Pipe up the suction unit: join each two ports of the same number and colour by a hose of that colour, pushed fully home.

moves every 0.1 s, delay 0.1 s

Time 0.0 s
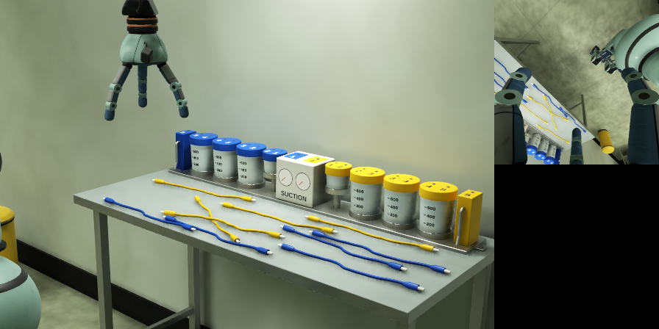C515 R449565591500600500405500531142t500418647i571541647m429541647e362498593

hold
R500497500
R500490500e500490499
R500481501e500480499
R501475502e500475498
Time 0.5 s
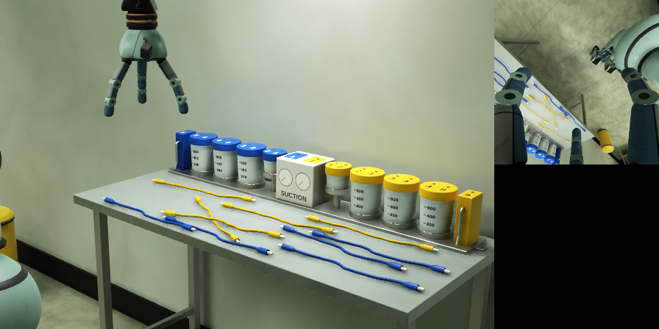C515 R449560591500600501405500531142t500418647i571541647m429541647e362494593

R501475502501500500500e500475498
R500478500e500476498
R500480499500500500500e500476498
R500484500e500477497
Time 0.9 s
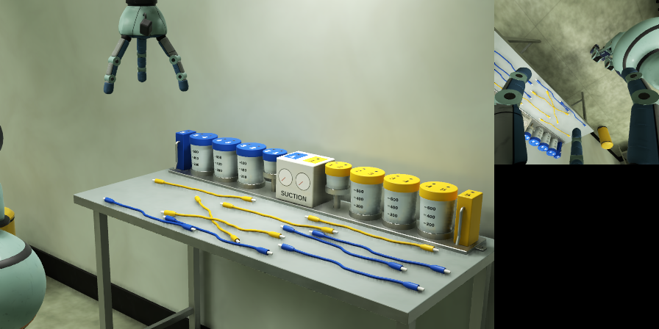C515 R449550592501600502405500531142t500418647i571541647m429541647e362484592

R500491500499500500500e500481497
hold
hold
R498501497
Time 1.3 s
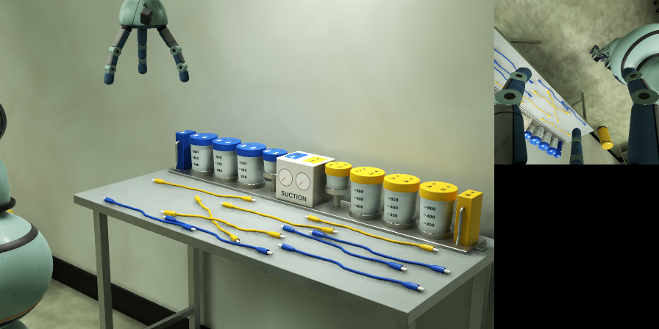C515 R449548592500600500405500531142t500418647i571541647m429541647e362479592

R499499497500500500500
Rt500501500i499500500m501500500
R505506507t500512500i490494500m510494500
R512517512
